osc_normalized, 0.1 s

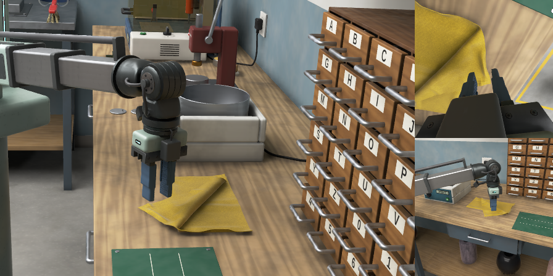R 876 -170 54, -1 -1 -100, -28 -96 2, 30. Camera 1642 -1113 595, -54 77 -33, 81 59 6

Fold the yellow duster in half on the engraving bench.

[0.001, 0.001, -0.034, 0.006, -0.003, -0.001, 0.37]
